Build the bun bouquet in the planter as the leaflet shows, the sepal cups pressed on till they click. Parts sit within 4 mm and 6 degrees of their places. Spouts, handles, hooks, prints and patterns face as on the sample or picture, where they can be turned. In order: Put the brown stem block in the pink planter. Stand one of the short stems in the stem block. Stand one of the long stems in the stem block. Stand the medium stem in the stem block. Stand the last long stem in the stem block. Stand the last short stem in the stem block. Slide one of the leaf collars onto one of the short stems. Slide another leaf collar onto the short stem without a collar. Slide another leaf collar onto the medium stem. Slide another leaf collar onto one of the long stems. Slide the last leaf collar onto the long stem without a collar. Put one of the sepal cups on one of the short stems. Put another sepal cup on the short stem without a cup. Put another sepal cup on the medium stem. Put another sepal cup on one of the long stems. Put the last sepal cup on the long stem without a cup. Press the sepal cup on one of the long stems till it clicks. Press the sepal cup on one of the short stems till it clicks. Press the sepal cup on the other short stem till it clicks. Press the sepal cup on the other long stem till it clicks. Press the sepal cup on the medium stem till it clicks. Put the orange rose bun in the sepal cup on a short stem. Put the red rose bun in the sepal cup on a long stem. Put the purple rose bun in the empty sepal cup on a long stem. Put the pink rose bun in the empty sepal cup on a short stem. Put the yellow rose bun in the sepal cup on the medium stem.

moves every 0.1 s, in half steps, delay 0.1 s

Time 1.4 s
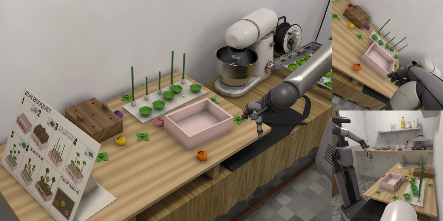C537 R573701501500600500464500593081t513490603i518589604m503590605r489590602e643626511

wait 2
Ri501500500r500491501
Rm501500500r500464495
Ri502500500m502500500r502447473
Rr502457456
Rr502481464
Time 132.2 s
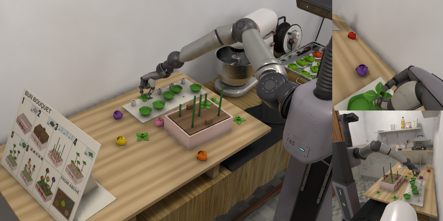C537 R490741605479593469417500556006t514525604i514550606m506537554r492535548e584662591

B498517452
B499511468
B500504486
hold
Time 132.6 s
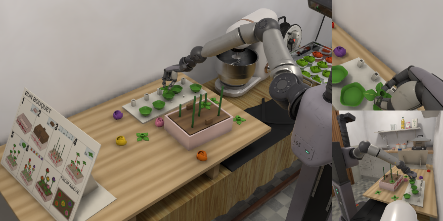C537 R508740617475593472425500566006t514525604i514550606m506537554r492535548e596662592

hold
hold
hold
R502494490500496500500
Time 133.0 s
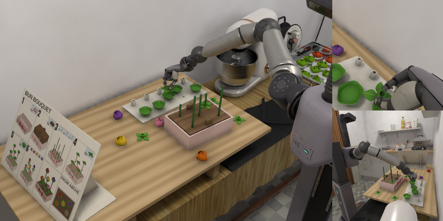C537 R507741617475593472425500566006t514525604i514550606m506537554r492535548e596662592

R501490482500488500500
R504482464500478500500
R506474450500468500500
R507468438500460500500t500506498i501492497
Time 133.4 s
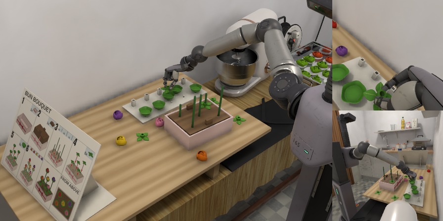C537 R507739614477593470420500560006t514526604i514550606m506537554r492535548e599664593

R507466432500456500500
R507464426500452500500
R507464426500452500500
R509464426500452500500
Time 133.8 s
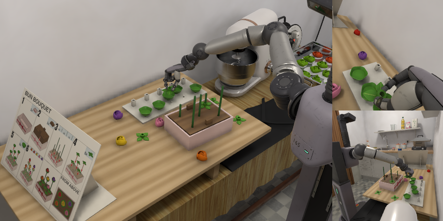C537 R509734603485593466408500539006t514524604i514549605m506537554r492535548e605668594

R509464426500452500500
R509464426498452500500
R507462426498452500500
R507464428498454500500
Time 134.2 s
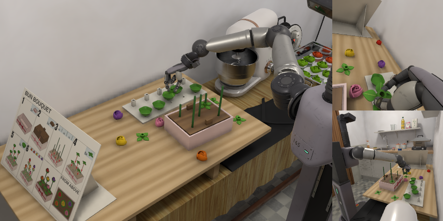C537 R511729592495593463401500514006t514524604i514549605m506537554r492535548e607671595

R507466432500456500500
R507472444500464500500
R504480458500474500500
R501488474
